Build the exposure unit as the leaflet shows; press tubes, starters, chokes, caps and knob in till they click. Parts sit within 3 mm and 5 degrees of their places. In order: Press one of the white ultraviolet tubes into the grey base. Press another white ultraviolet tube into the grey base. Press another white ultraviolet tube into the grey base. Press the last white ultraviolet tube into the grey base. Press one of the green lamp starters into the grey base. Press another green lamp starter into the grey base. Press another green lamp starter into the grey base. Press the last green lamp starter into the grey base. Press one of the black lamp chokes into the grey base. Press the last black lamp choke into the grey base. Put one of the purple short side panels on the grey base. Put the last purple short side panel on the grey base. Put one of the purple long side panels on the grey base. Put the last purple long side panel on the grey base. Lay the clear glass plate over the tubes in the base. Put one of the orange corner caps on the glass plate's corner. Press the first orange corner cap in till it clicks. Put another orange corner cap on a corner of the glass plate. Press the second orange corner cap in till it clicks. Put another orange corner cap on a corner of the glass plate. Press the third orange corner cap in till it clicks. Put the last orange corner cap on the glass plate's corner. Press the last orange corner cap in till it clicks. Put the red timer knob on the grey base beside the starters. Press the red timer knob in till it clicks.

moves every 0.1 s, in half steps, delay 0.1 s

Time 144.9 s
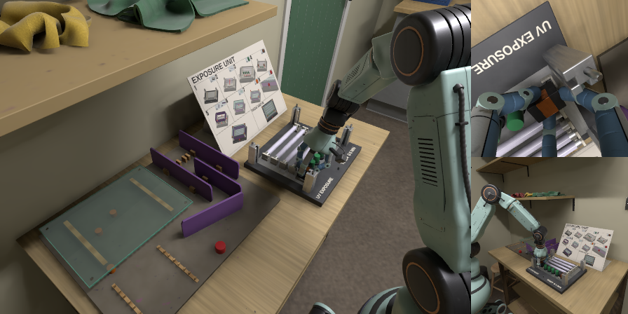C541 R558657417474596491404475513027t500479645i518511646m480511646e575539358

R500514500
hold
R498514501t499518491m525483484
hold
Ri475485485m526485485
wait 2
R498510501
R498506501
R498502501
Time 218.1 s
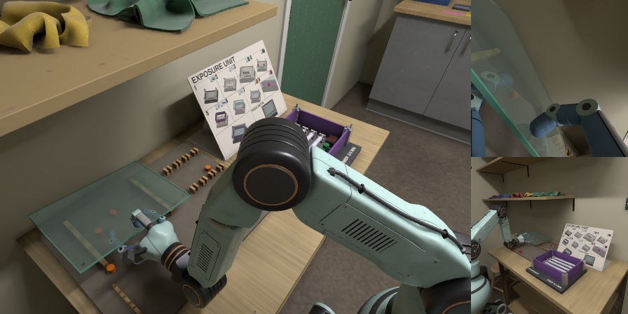C541 R439643365423490564559450563071t500442646i489494610m443518645e515568327

R509444508
R513436513
R518430516
R526422522
R533418527
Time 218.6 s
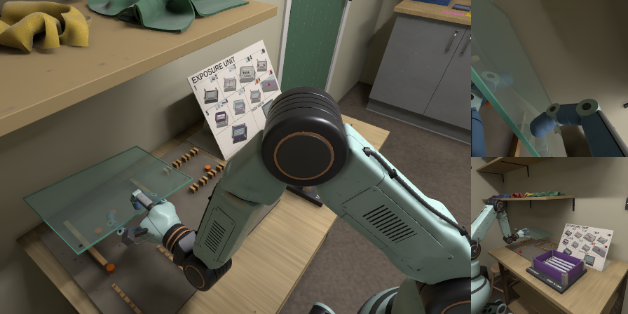C541 R442628367423490563559450563071t500442646i488494610m443518645e525555327

R540416532
R548414539
R557416544504500502500
R562420547
R569428552
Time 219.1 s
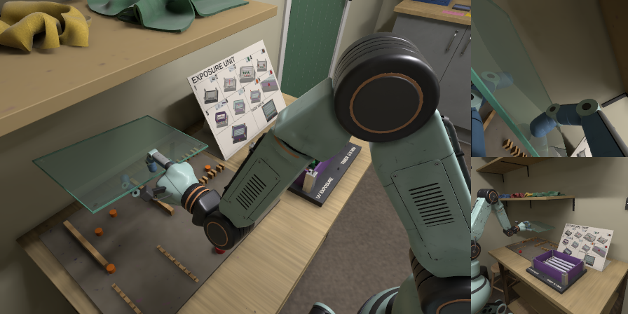C541 R454607377423490563558449563071t500442646i488494610m443518645e546538329

R570436553503500500500
R574442555
R581448557504500502500
R585458559504502502500
R585466559503502500500
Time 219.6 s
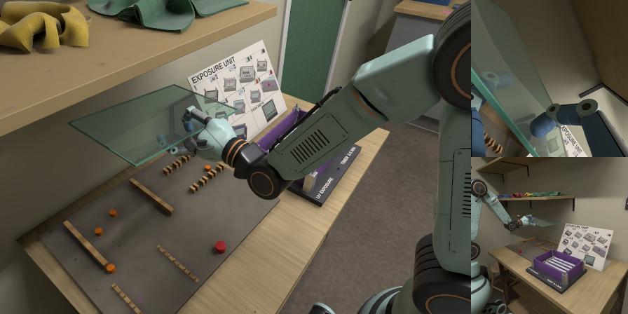C541 R474590391422491563557448564071t500442646i489494610m443518645e569528326

R588474559504502499500
R593482558
R594492557504500502500
R594498557503500500500
R594506554504502499500
